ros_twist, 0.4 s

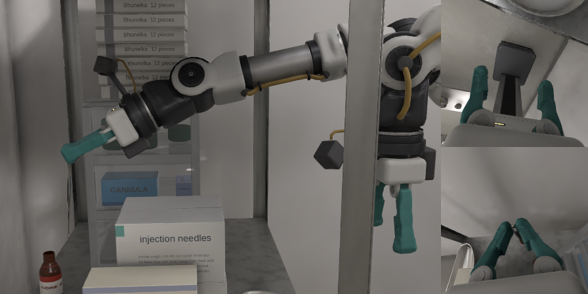R 776 -83 219, 89 7 -45, 7 -100 -1, 5. L 393 87 149, 0 0 -100, 0 -100 0, 72. Camera 653 631 362, -11 -97 -19, -99 12 -1

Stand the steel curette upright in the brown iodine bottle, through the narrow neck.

right_twist: {linear: {x: 0.057, y: 0.008, z: -0.011}, angular: {x: 0.01, y: -0.02, z: 0.04}}
right_gripper: {position: 0.000}
left_twist: {linear: {x: 0.000, y: 0.000, z: 0.000}, angular: {x: 0.00, y: 0.00, z: 0.00}}
left_gripper: {position: 0.072}
